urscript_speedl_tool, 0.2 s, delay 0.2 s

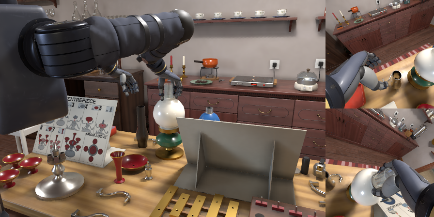R 19 288 1139, 0 100 5, 78 -3 62, 49, tips 15 12 124, 21 76 125, 4 77 125, -12 70 121, -28 73 109. L -160 293 1263, 36 91 -19, -48 0 -88, 64, tips 15 -7 125, 21 -86 125, 4 -86 125, -12 -87 122, -27 -89 109. Base. Camera 571, -1 29 96, 100 2 0

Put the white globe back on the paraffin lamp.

speedl(in_tool([0.002, 0.001, 0.010, 0.00, 0.00, 0.00]), a=5) # right
rq_move(163) # right
set_thumb([-0.004, -0.066, 0.018]) # right
set_index([0.001, 0.039, 0.010]) # right
set_middle([-0.002, 0.027, 0.010]) # right
set_ring([0.000, 0.000, 0.000]) # right
set_little([0.000, 0.000, 0.000]) # right
speedl(in_tool([0.000, 0.000, 0.000, 0.00, 0.00, 0.00]), a=5) # left
rq_move(86) # left
set_thumb([0.000, 0.000, 0.000]) # left
set_index([0.000, 0.000, 0.000]) # left
set_middle([0.000, 0.000, 0.000]) # left
set_ring([0.000, 0.000, 0.000]) # left
set_little([0.000, 0.000, 0.000]) # left
set_base([0.000, 0.000, 0.00])
